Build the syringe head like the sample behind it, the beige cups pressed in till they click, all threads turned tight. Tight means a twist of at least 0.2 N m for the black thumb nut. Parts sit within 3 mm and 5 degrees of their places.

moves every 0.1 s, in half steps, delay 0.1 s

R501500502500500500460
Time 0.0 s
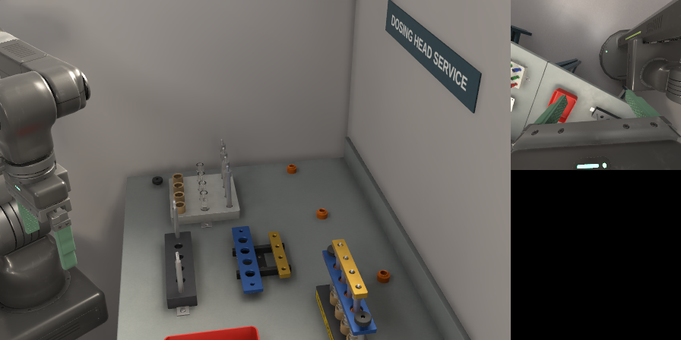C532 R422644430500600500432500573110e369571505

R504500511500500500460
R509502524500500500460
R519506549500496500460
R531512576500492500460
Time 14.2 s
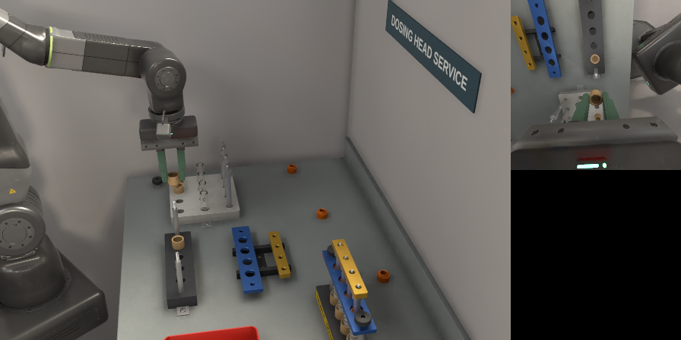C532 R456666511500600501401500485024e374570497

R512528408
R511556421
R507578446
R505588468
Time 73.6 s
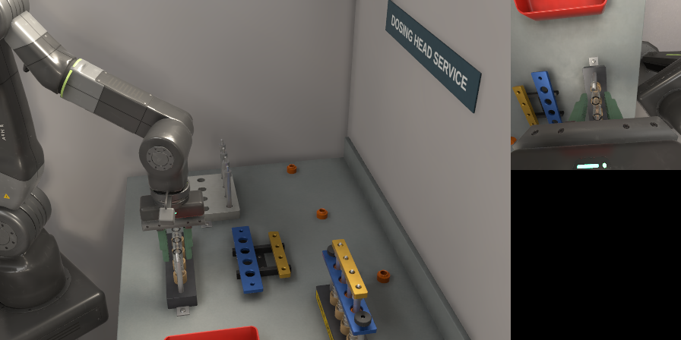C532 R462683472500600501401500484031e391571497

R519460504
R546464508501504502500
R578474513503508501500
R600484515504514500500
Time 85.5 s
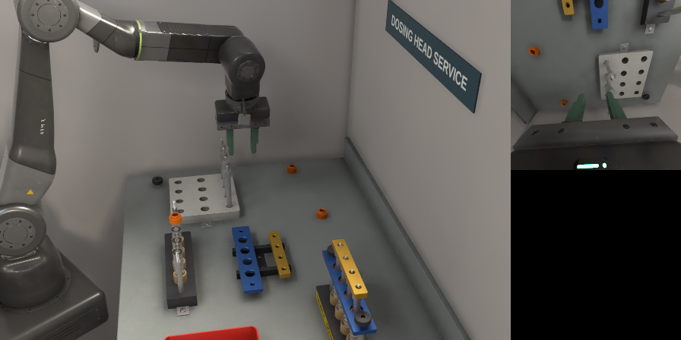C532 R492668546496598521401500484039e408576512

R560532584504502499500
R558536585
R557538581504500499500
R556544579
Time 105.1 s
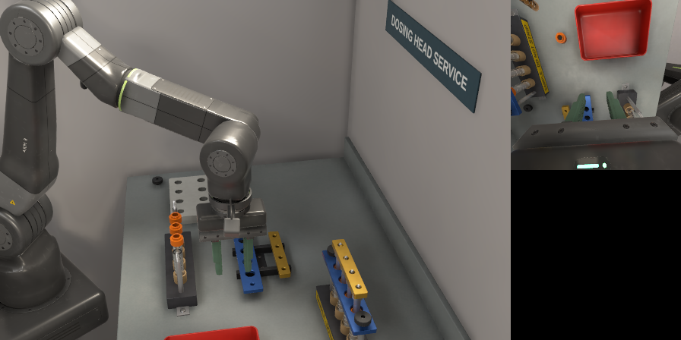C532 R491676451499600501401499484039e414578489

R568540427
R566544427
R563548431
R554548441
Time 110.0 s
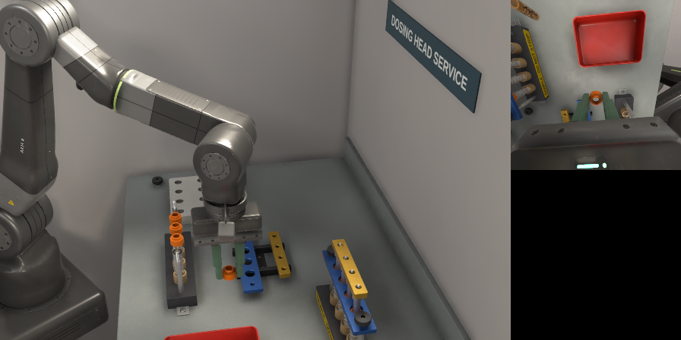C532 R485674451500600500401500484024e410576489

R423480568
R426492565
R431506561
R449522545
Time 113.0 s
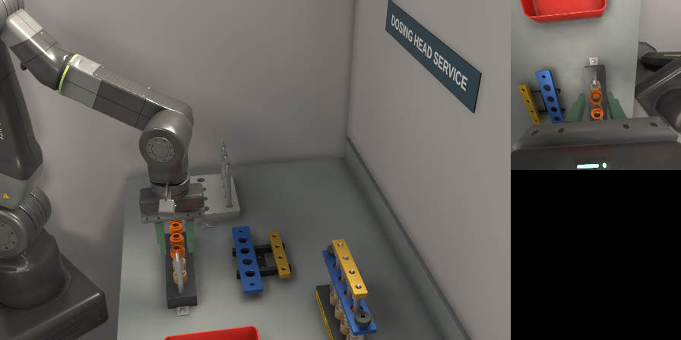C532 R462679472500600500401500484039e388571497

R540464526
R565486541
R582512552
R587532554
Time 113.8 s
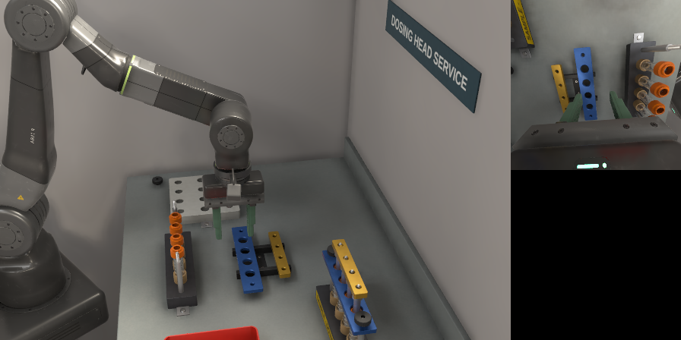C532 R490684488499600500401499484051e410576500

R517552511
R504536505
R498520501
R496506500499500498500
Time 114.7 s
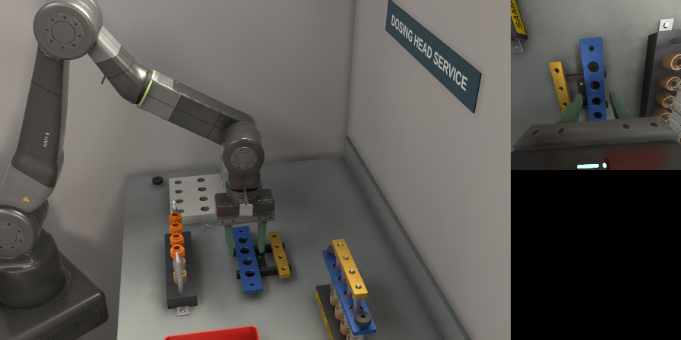C532 R493695491500600500401500484051e421580502

R498516501
R497524499
R496522500
R498516501
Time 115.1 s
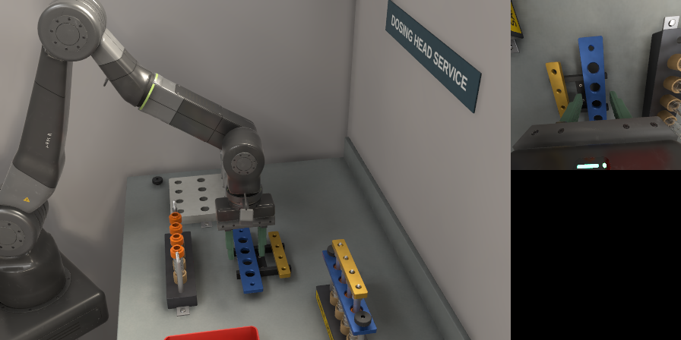C532 R493699490500600500401500484051e423581502

R498508501
hold
hold
R496498501500500500460
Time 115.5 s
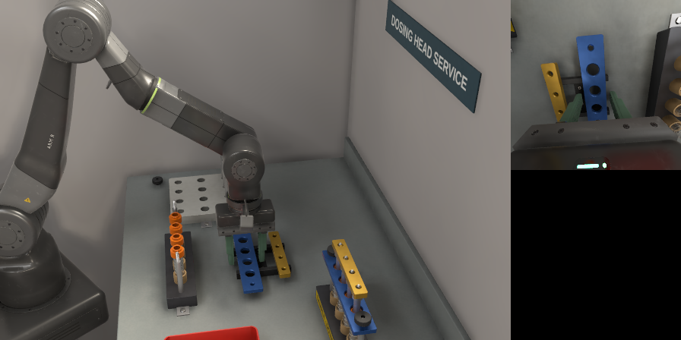C532 R493701490500600500401500484051e424582502

R498498501500500500460
R498498501500500500460
hold
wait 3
R498500501499500498460
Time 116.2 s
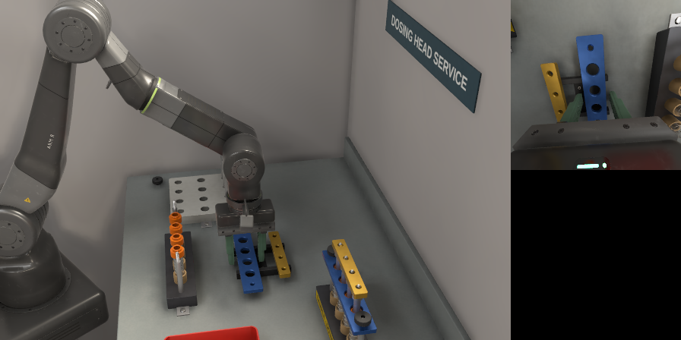C532 R493701490500600500401500484039e424582502

R498500501499500498490
R498500501500500500490
R498500501500502500490
hold
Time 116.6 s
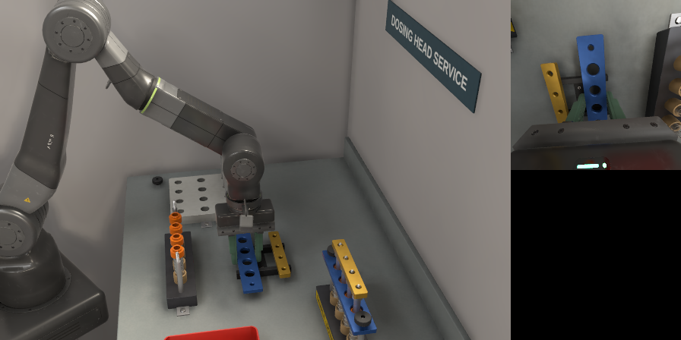C532 R493701490500600500401500484037e424582502

hold
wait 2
R498486501
R494468500
R478442498
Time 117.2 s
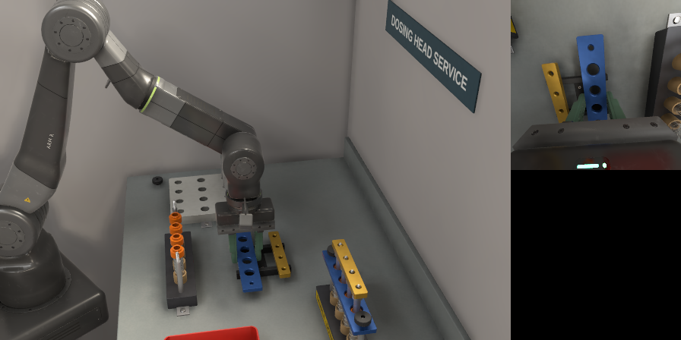C532 R493699490500600500401500485037e423581502

R459424494
R441418491
R429420489
R420424488
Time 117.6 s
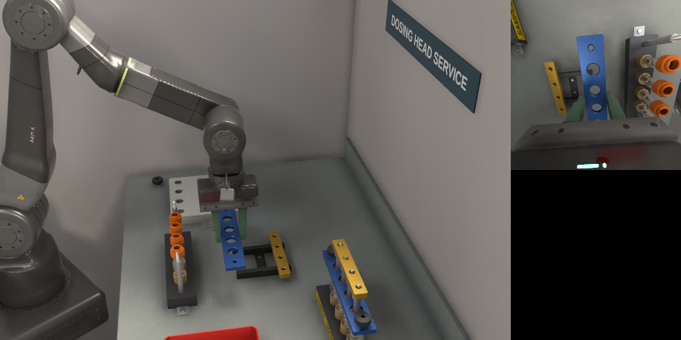C532 R484684489501600500401501485037e409576501

R418432486
R420444488
R427460489
R443482492
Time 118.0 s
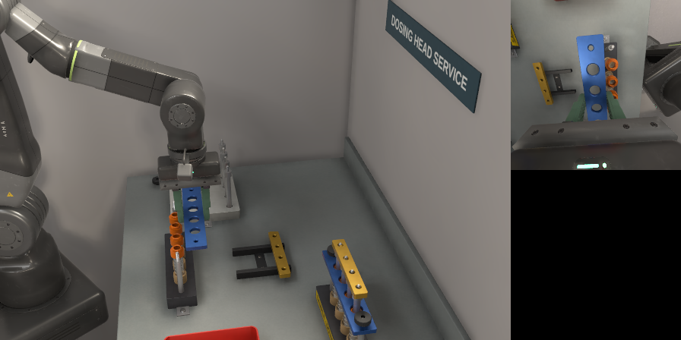C532 R467671486501600500401501485037e387571499

R459502494
R480516497
R494518500
R498512501
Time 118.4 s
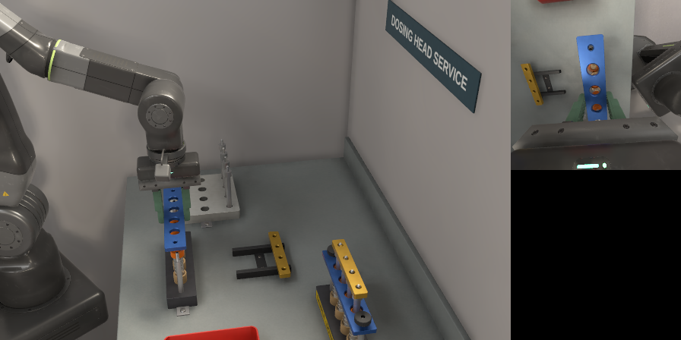C532 R460672485500600500401500485037e378570498

hold
R500498500
hold
hold
hold
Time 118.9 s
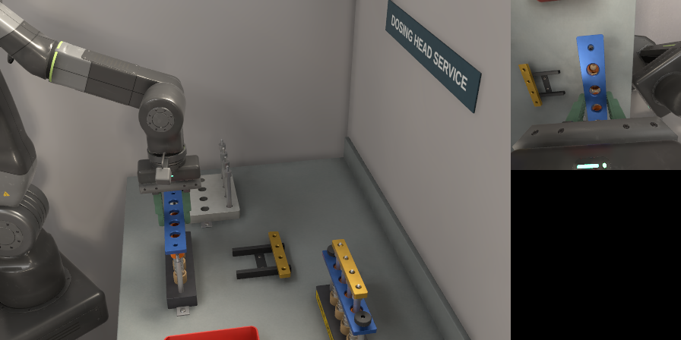C532 R460673485500600500401500485037e379570499

hold
R501500502
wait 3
R498504501502498499500
R498508501
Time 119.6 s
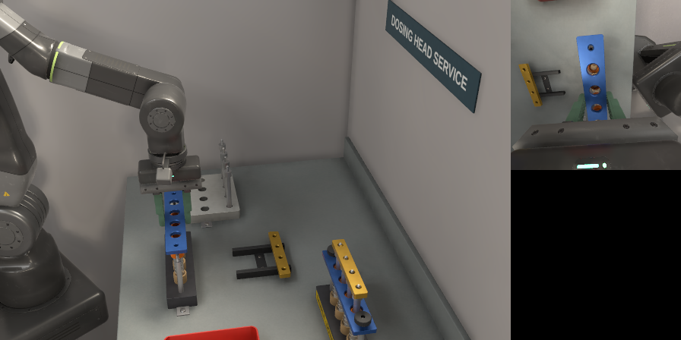C532 R460673485500600500401500485037e380570499

R500512500
R500514500
R498518501
R498520501
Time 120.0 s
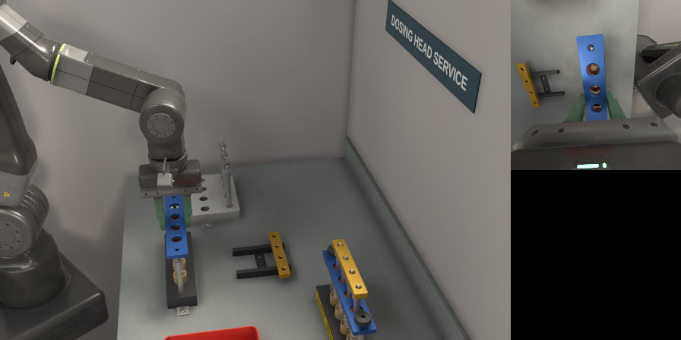C532 R460676485500600501401500484037e381570499

R498520501
R500514500
R498506501
hold
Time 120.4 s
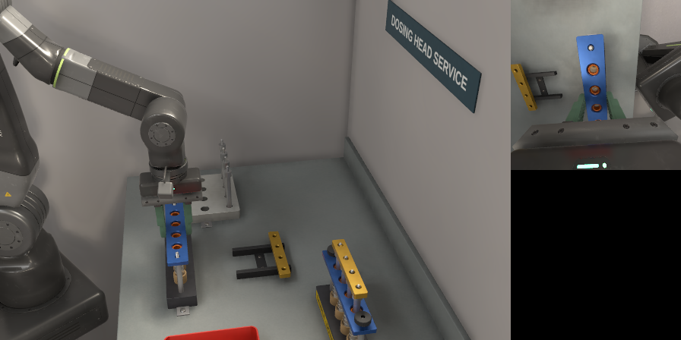C532 R460680485500600501401500484037e383571499

hold
hold
hold
R501502502501500502513
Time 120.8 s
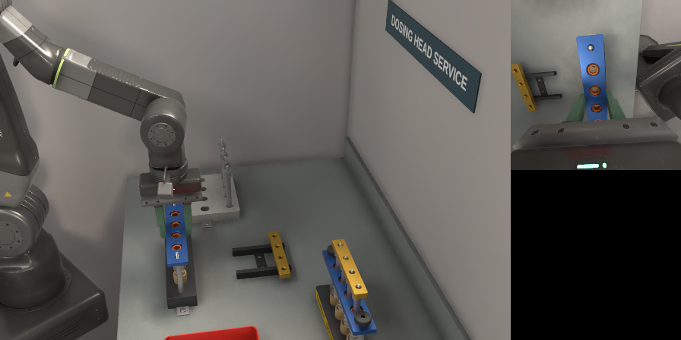C532 R460680485500600500401500484037e383571499

hold
hold
hold
hold
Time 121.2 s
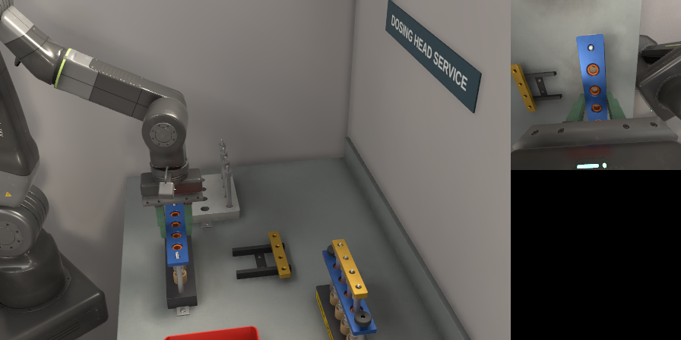C532 R460680485500600500401500484045e384571499

hold
R498492501
R498478501
R495464510500498500489
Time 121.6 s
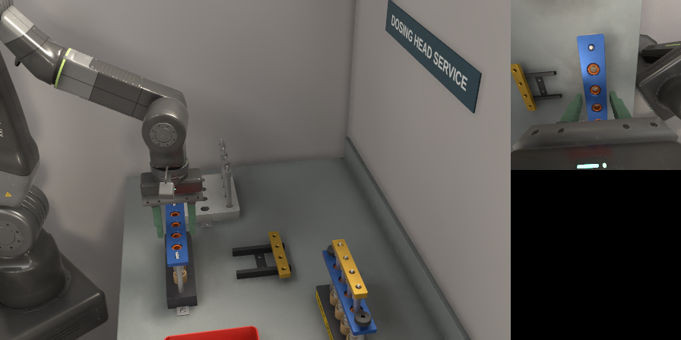C532 R460679485499600501401500484050e384571499

R493456526
R486462553502496499500
R476476582506492500500
R469492599509486501500
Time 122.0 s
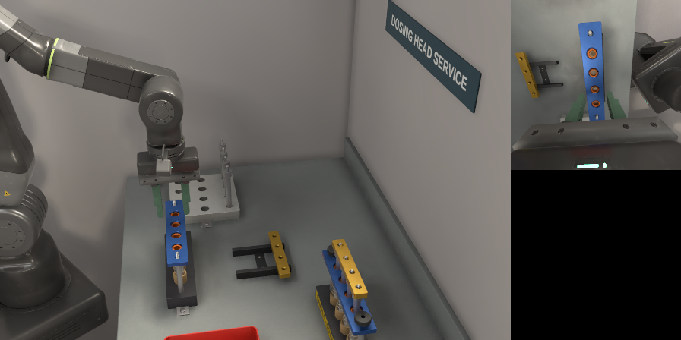C532 R458671493500600502402500482039e377570498

R468506606510484503500
R469514608510482505500
R470518608512482504500
R470524606512482504500
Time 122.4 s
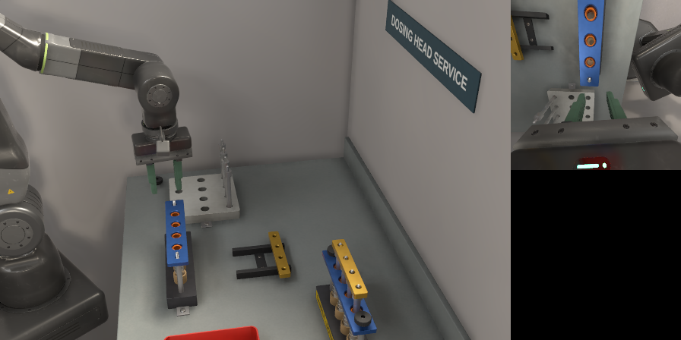C532 R451672516497600508405500470039e372570497

R467528605510484505500
R469530604510484505500
R469532604510482505500
R469534604512482504500
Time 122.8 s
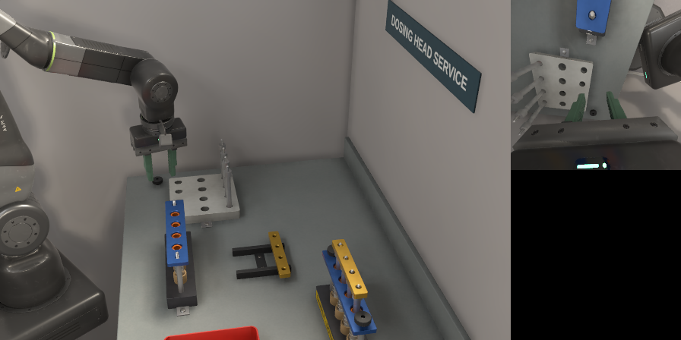C532 R445678538493599514409500458039e376570499

R470538601512482504500
R471542599510484505500
R472544594508486505500
R477546580506490504500
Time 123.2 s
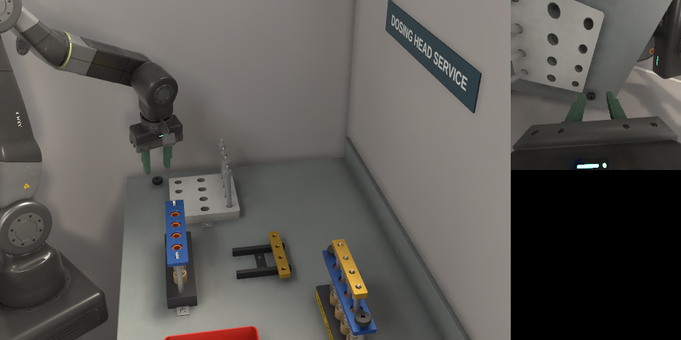C532 R439686559488597520415500447039e384571507

R482546560
R489540538503498501500
R496528517
R499518503
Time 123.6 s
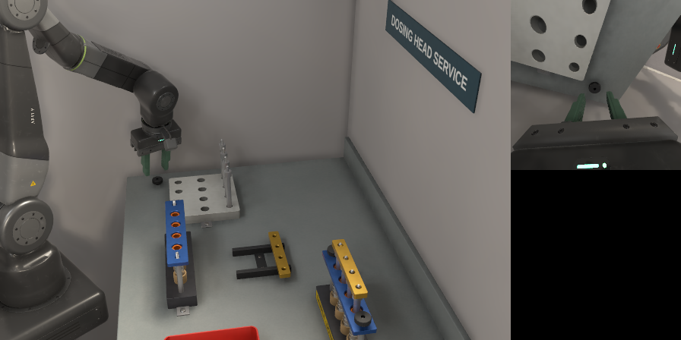C532 R435695571485597521417499444039e391573517

hold
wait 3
R499500498
hold
hold
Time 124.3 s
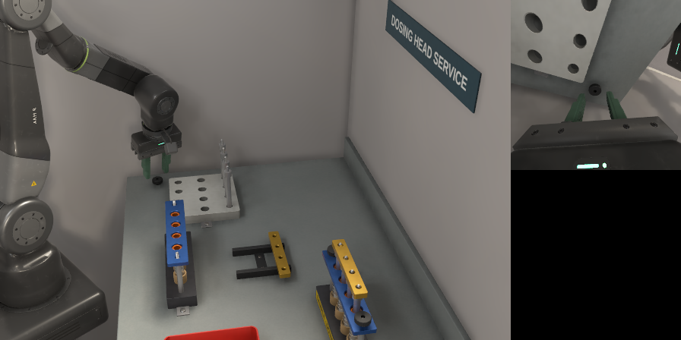C532 R435697570485597521417500444039e392574519

R501506497
R503512497
R501520497
R499524498
R500520500
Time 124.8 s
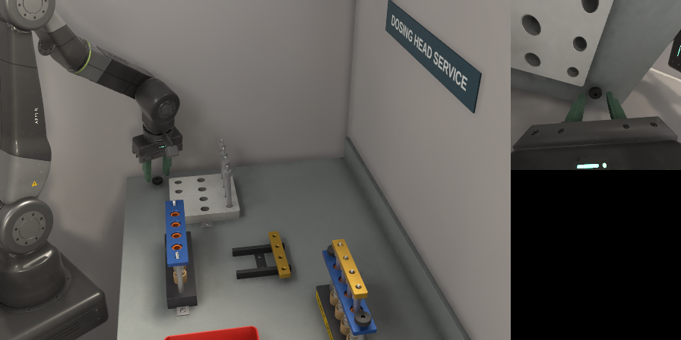C532 R436700570485597521417500444039e394574520

R500512500
hold
hold
R500498500500500500461
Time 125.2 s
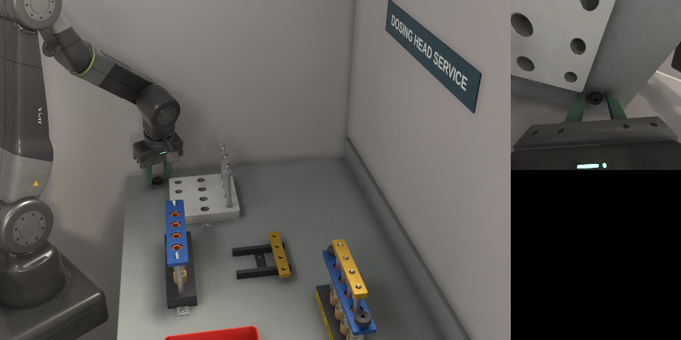C532 R436703570485597521417500444039e396575523

hold
R499500498
hold
hold
hold
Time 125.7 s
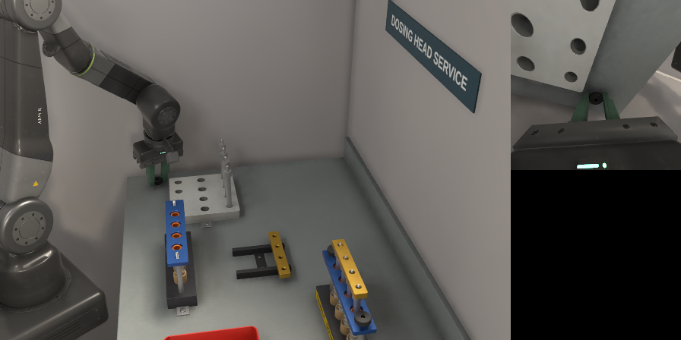C532 R436703570485597521417500444025e396575522

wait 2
R499484498
R502468493
R508448471502490499500
R517436444500480500500
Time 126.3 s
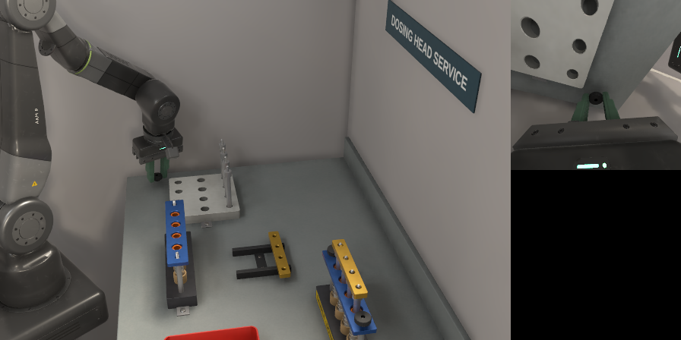C532 R436698569485597521418500443025e394574520

R524432422500466500500
R527436413500456500500
R529442408500452500500
R530446405498450501500
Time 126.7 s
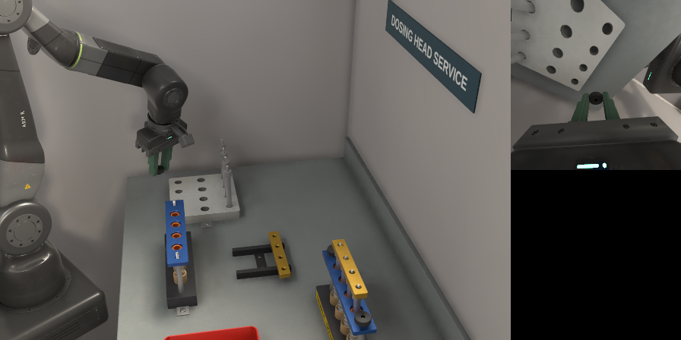C532 R441684552480596518436501424025e388571509

R531450402498448501500
R531452401497448499500
R532456398499450498500
R532460398500450500500
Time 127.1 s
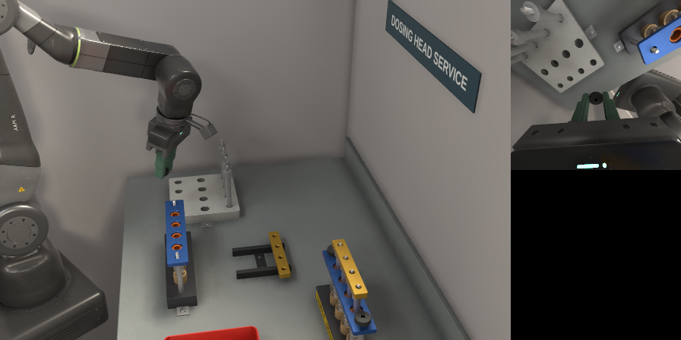C532 R448673532476597509468501405025e385571504

R533468402498456501500
R531478409498462501500
R525492426498476501500
R519506448497488499500
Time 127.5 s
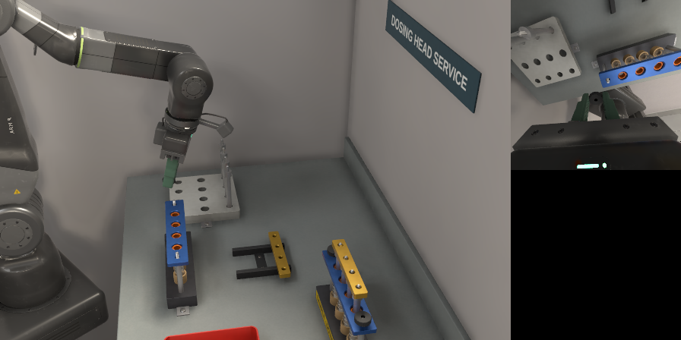C532 R454667511474597502497501400025e386571502

R509516473
R503520490
R500514500500500500500
hold
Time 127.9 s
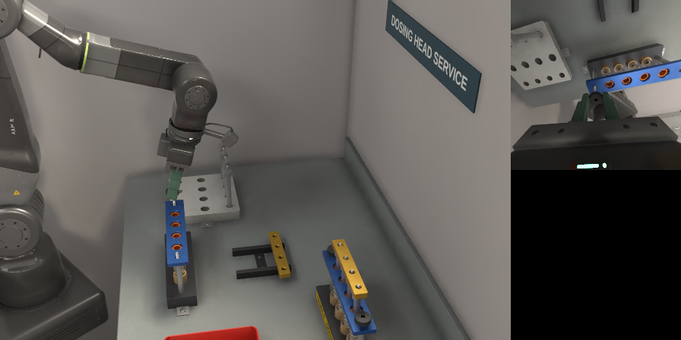C532 R456670506474597500500500400025e389571502

hold
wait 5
R498504501
R498508501
R498512501499500498500
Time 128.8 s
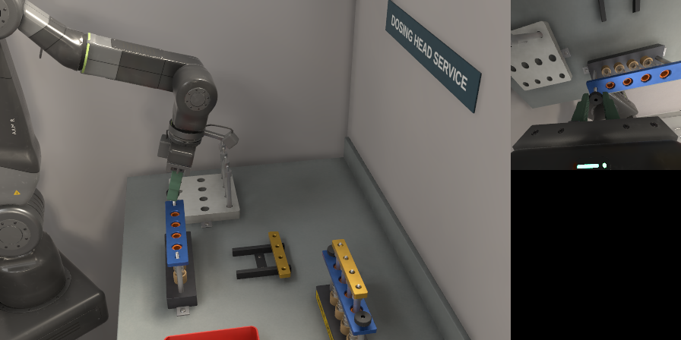C532 R456671506474597500500500400025e390571502

R498514501
R498514501
R500512500
hold
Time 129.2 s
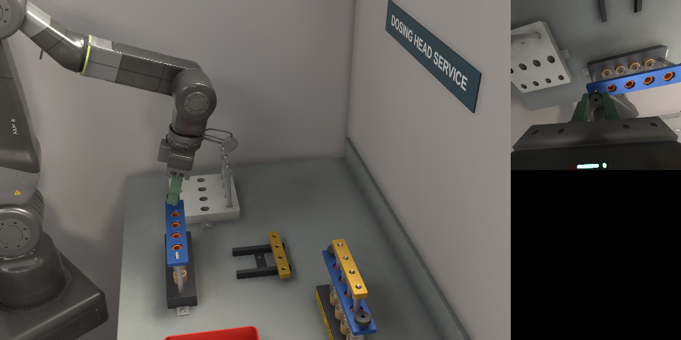C532 R456673506475597500500500400025e390571502

hold
R498500501
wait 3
R498500501500500500510
R498500501500500500507
hold
hold
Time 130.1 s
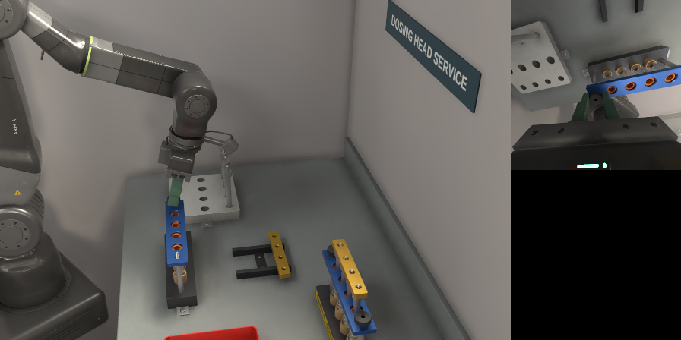C532 R456674507475597500500500400025e391571502

hold
R500500500500496483500
R499502498501492463500
R496500500503490463500
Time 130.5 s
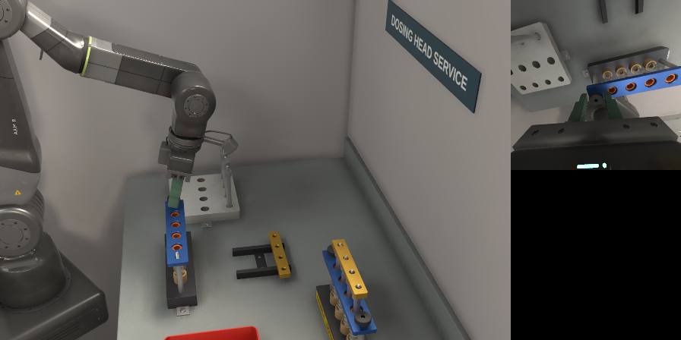C532 R457675507479598500501500400032e389571502

R498500501503490473468
R500500500501492487500
R502500499500498496500
R500500500500522500500
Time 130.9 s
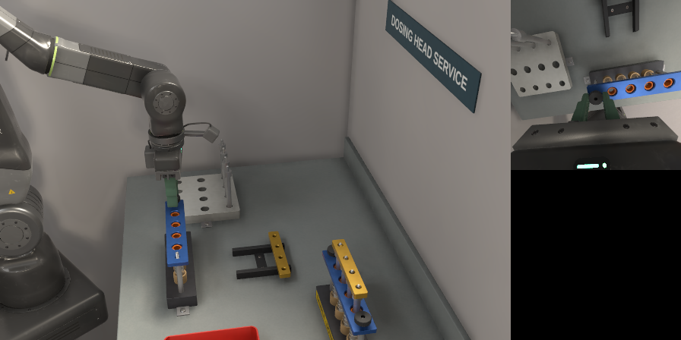C532 R456675507500600500508500400025e377570499

R500500500500550500500
R502500499500580500500
R502500499500606500500
R502500499500618500500
